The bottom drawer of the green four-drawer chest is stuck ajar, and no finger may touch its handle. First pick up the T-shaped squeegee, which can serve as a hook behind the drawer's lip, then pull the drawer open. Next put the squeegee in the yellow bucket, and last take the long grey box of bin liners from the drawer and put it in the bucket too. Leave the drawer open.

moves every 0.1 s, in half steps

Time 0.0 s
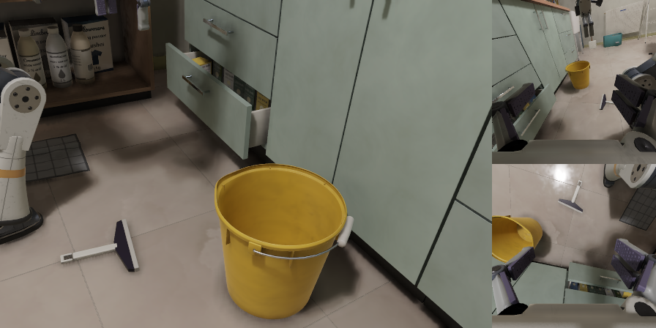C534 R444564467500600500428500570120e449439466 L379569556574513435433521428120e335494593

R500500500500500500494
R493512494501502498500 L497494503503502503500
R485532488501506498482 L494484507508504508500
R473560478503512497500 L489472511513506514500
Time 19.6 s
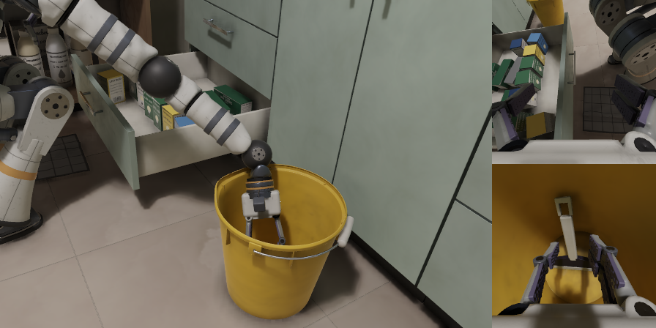C534 R524676418515581444402520503050e461591464 L368607567548565441416514448120e370511582

hold
hold
hold
R502476501
R502448501
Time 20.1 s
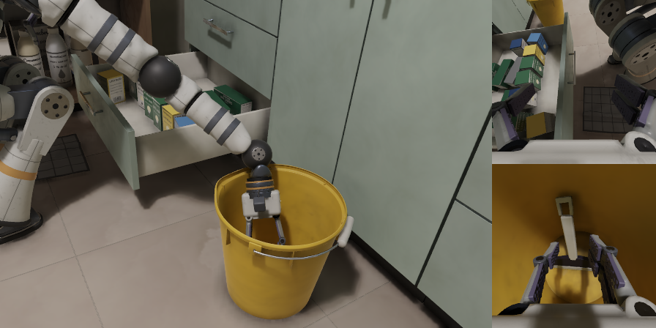C534 R524675418515581444402520503050e461591466 L368607567548565441416514448120e370511582

R500416500
R498396499e515440587
R498382499
R498382501
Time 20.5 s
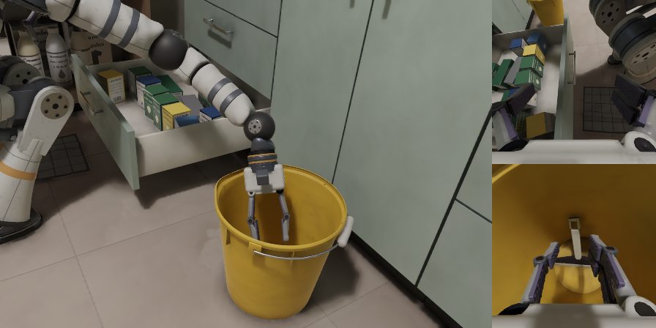C534 R524658418516582444402521503050e463581483 L368607567548565441416514448120e370511582

R496380505499500502500
R493382517501500502500
R484400543507498504500
R474422572511494507500
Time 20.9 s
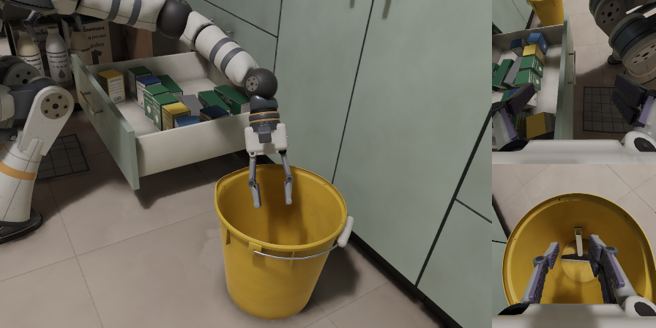C534 R522633422516583447402520502050e464565495 L368607567548565441416514448120e370511582

R468454595514492508500
R462482608516490509500
R460498616518490509500
R460504616518490509500
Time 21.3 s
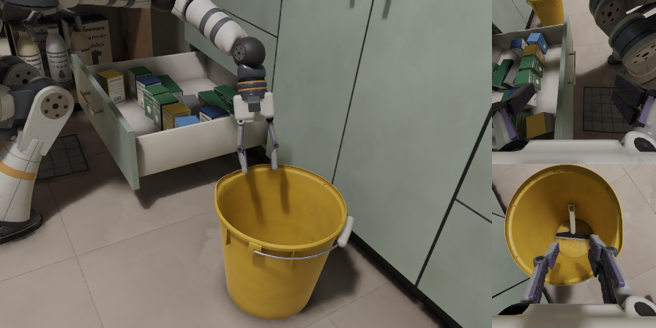C534 R516627439515588456401516498050e457556508 L368607567548565441416514448120e370511582

R458506615518490511500
R458506615520490512514
R458504617520490510500
R460506616520490510500
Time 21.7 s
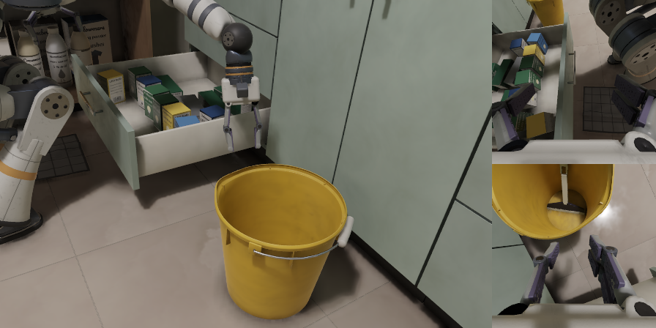C534 R507628465512595470401510492050e447550517 L368607567548565441416514448120e370511582

R458506615518490509500e457470530
R458506615520490510500e465450522
R458504615520488510500e473436513
R460504616520488510500e482434505
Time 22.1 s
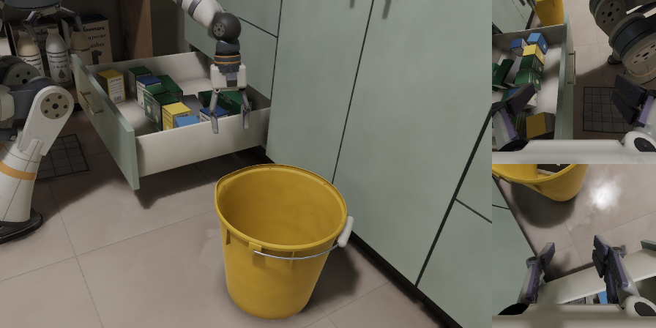C534 R499629487509598483401506485064e439541522 L368607567548565441416514448120e370511582

R459504617520488510500e485436500
R458504615520490510500e493440494
R458504617520490510500e499446489 Le500500500
R459502617520490510500e504454486
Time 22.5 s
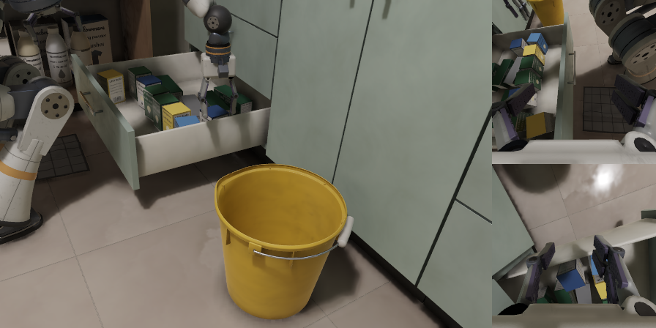C534 R490630511504600496402503478064e436530522 L368607567548565441416514448120e370511582

R459502617520488510500e508464486
R460504616520488510500e512476487
R459504617520490510500e508488492
R458504615520490510500e505496495
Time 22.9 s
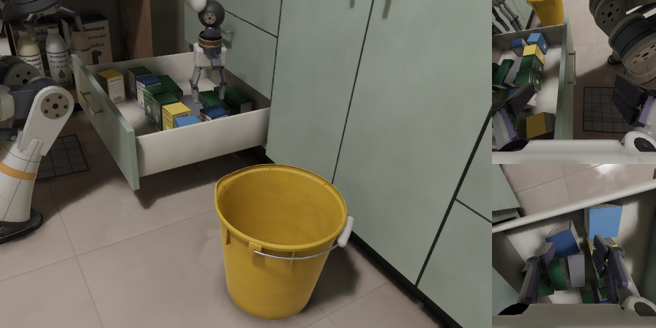C534 R483630531498600507404500471064e437525520 L368606567548565441416514448120e370511582

R459504613521490508500e509506498
R461508612521490508500e518512495
R466530601519492507500
R472552579515494506500
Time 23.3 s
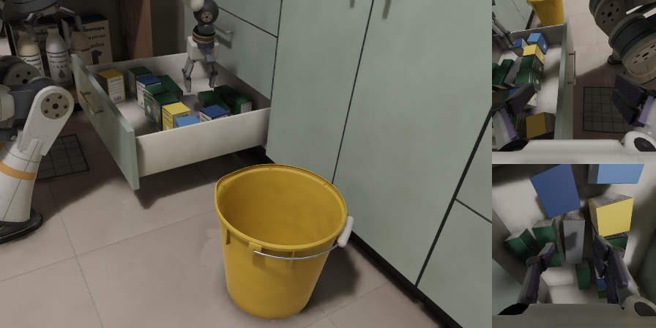C534 R474633556491598520407499464064e439528520 L368606567548565441416515448120e370511582

R480560549509496505500
R491552525
R500532508
hold
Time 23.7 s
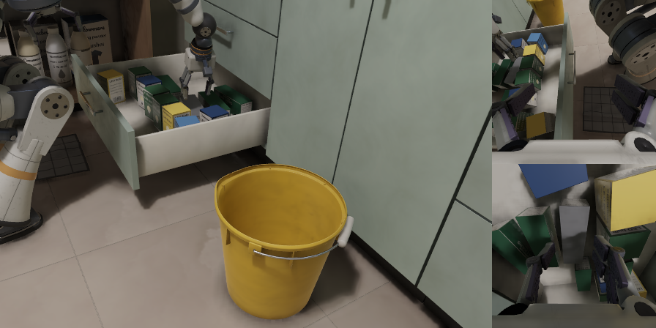C534 R471643562489597523407498462064e440538522 L368607567548565441416514448120e370511582

hold
hold
R497522503501500498500
R493544509501502496500
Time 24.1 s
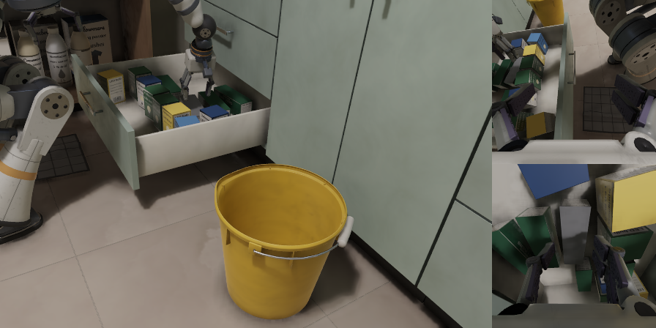C534 R471644563489596524407499463064e440539522 L368607567548565441416515448120e370511582

R491558510
R493554509
R496548505
R499542504
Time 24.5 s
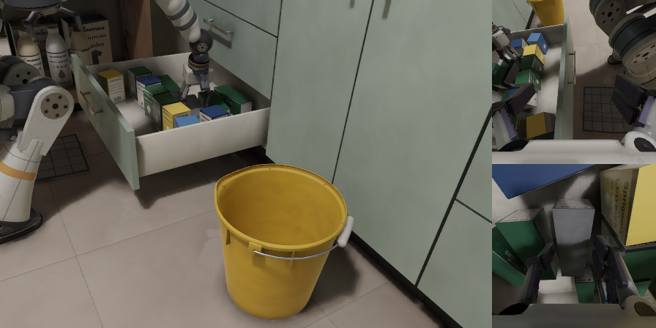C534 R470655564490597524407500463064e440549522 L368607567548565441416514448120e370511582

R499538502
R499532502501500498486
R501522502
hold
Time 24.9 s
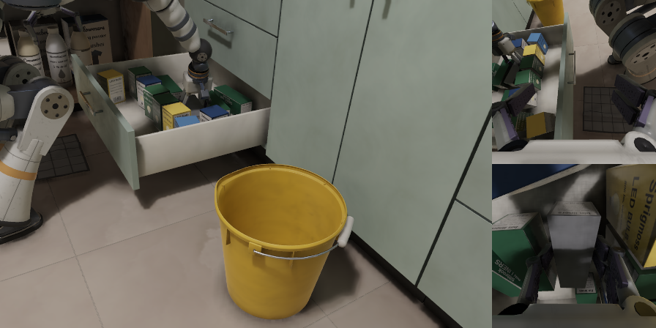C534 R470662565491597524407500463064e440556521 L368607567548565441416514448120e370511582

R500504500
hold
hold
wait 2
R501478504503502505500
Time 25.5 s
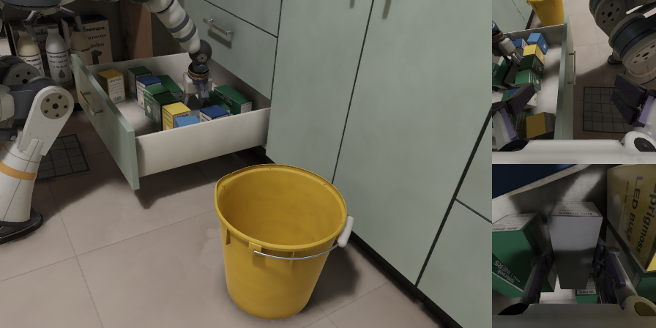C534 R470662565491597524407501463054e440557521 L368607567548565441416514448120e370511582

R500452508507502512500e523458492
R503418513511504520500
R505398512514504525500
R509384507514504525500
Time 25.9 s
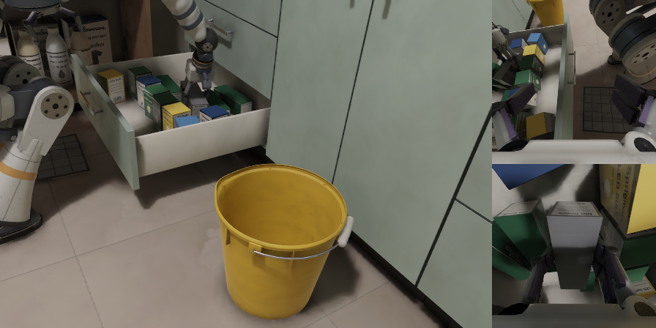C534 R470648567481593531406493465054e445546519 L368607567548565440416514448120e370511582

R510386492512504524500
R517406461505502520500
R526430428498500514500
R531454403492500506500e527444464 Le500502500
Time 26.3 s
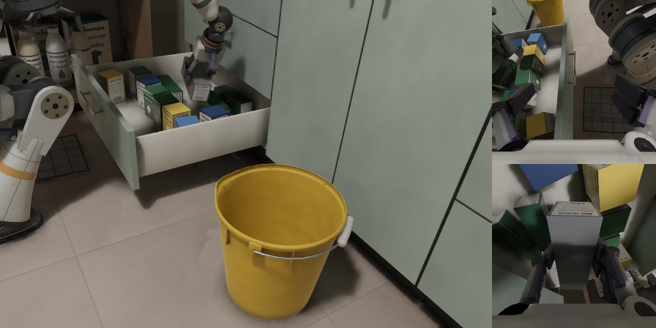C534 R473630560470589535407483467054e449531514 L368607567548565440416514448120e370511582

R532470393487500503500e522452465
R533478389484498500500e516462471
R535478387484498500500e516468471
R535476389484498498500e514468471
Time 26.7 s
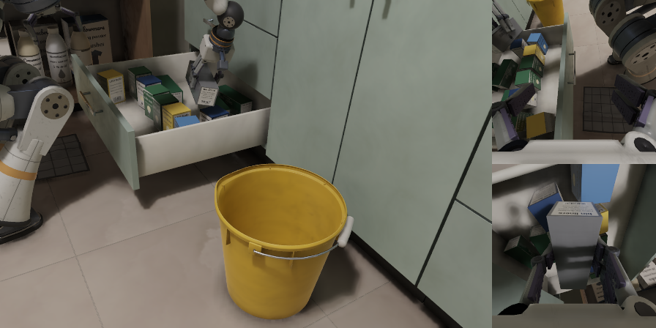C534 R480624538470591527408479468054e453522507 L368606567548565441416514448120e370511582

R533480387484498498500
R535480387484498498500
R535480387484500500500e511492484
R535480387484498498500e499502502
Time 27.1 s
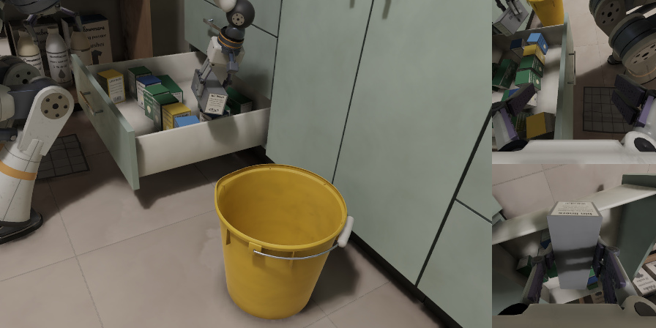C534 R486620516471594518408477469054e456518502 L368607567548565441416514448120e370512582

R537480388485498496500e494514515
R541480389483496493500e495522517
R543482389482496491500e505530512
R545484390482494489500e508522502
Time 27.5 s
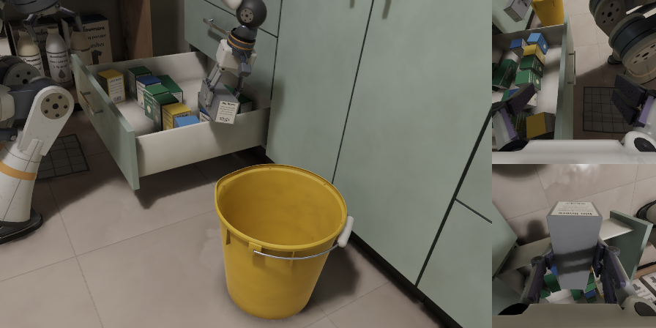C534 R494617494475596508407478470054e456521504 L368607567548565441416514448120e370512582

R547484390483494487500e514520494
R550486393481494485500e515520492
R552486392482492483500
R556488393481492480500
